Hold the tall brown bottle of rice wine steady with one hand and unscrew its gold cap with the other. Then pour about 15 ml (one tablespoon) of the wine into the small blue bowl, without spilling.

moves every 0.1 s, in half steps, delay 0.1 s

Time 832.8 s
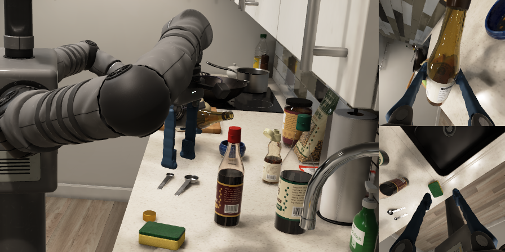C517 R498596510499600500450500413060e481546430 L515627717550537578505589454070e413574703

L510436444467508469500
L525438407466512471500
L536442383467516473500
L543448369467518473500
L545452363468518476500
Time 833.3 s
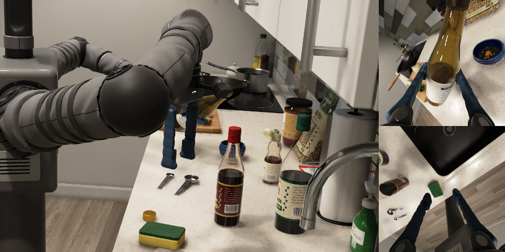C517 R498596510499600500450500413060e481546430 L519615700564543564517573433070e409572703

L546456361468518476500e539480493
L546458359468518478500e546478491
L546462359468518478500e551478489
L547466358468518478500e558482487
L547474358470518478500e566488483
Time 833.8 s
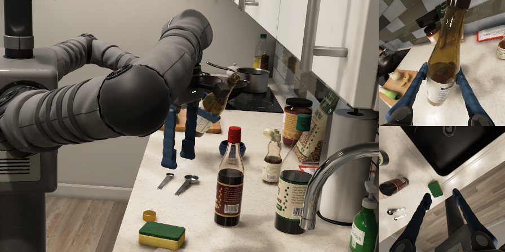C517 R498596510499600500450500413060e481546430 L528608672577545545518552416070e419568701

L547478358470518478500e571492479
L547486358471516479500e579498475
L546490355471516479500e586502469
L546498355473516480500e590508462
L546504355474516482500e594516457
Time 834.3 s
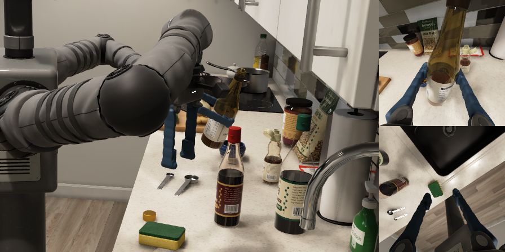C517 R498596510499600500450500413060e481546430 L537605643588540527514531406070e435568695

L545510357474514482500e596524452
L545514357476514483500e596530445
L545518357476514483500e594538438
L546520359478514484500e592542433
L551522365478512484500e587544429
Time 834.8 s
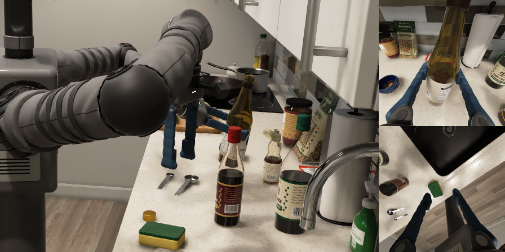C517 R498596510499600500450500413060e481546430 L546609615594533512508513401070e454574684

L559524377479512486500e579544428
L573524403483510488500e567536433
R500500500 L588524432488508491500e555524441
L596522462e544512450
L601520485e536504458
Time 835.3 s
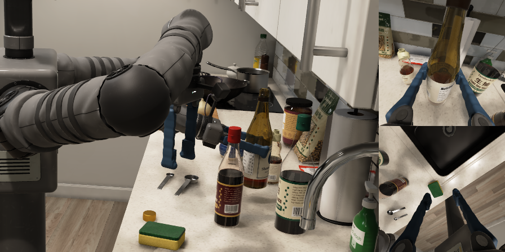C517 R498596510499600500450500413060e481546430 L558613596596527503503501400070e465581672

L601520498e531500462
L600518506e529498461
L593520508e526500463
L582522508e524504464
L559526508e518510473
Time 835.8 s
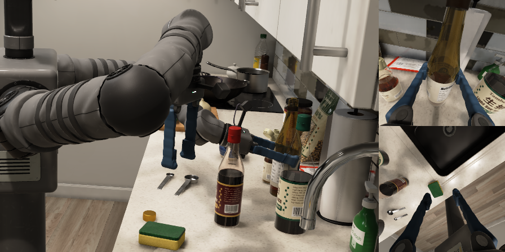C517 R498596510500600500450500413060e481546430 L580618595596526502502500400070e473582662

L534530506e511514483
L515528505e505514491
L505522504e501512496
L502514505e501508498
Le500504500
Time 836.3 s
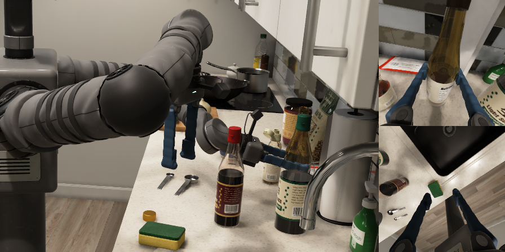C517 R498596510499600500450500413060e481546430 L584624595596526502502501400070e474585659

hold
L499500502500500500500
hold
hold
L500502500500500500540
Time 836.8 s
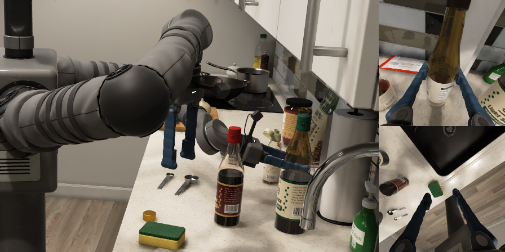C517 R498596510499600500450500413060e481546430 L584624595596526502502500400070e474585660

L500502500500500500540
L500502500501500498540
L498502499501500498540
L498502499500500500540
L498502499500500500533
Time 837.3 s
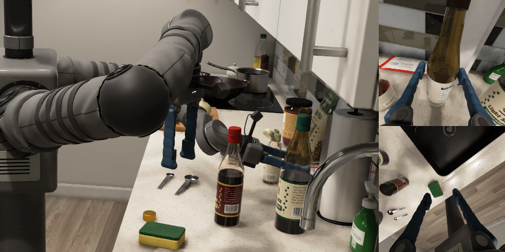C517 R498596510499600500450500413060e481546430 L584624595597526502502500400105e474585660

hold
hold
L498500499
L485496499
L468492499
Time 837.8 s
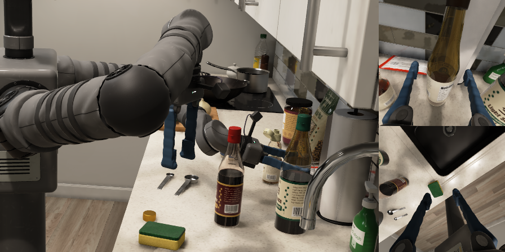C517 R498596510499600500450500413060e481546430 L584624595597526502502500400124e474585660

L443484499e482492527
L418478496e476490538
L396464494
L383454494
L389442496
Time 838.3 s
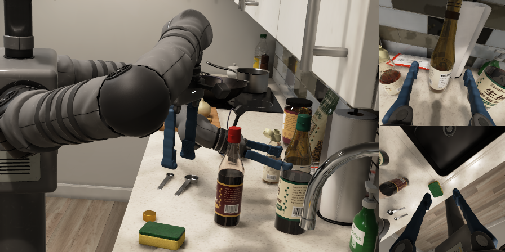C517 R498596510499600500450500413060e481546430 L568619595597526502502500400124e469584667

L405438498
L429444498
L452456498
L473472499
L487486500
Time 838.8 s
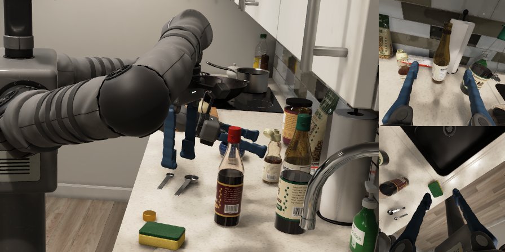C517 R498596510499600500450500413060e481546430 L554610595597526502502500400124e465581672

hold
hold
hold
hold
hold
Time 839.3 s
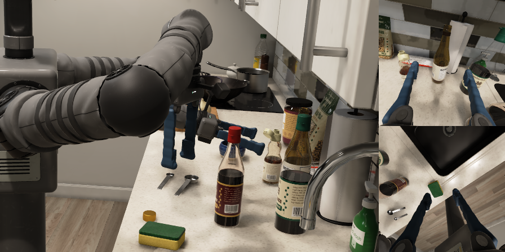C517 R498596510499600500450500413060e481546430 L553608595597526502502500400124e465581673

hold
hold
hold
hold
hold
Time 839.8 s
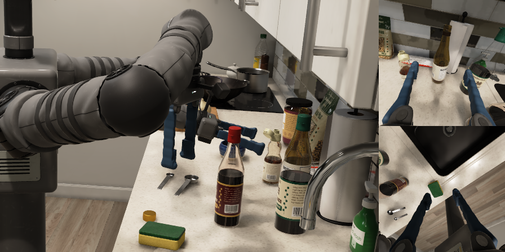C517 R498596510499600500450500413060e481546430 L553608595597526502502500400124e465581673

hold
hold
hold
hold
hold
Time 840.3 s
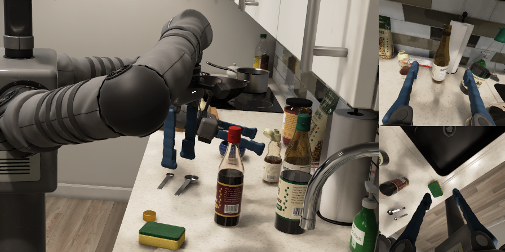C517 R498596510499600500450500413060e481546430 L553608595597526502502500400124e465581673

done
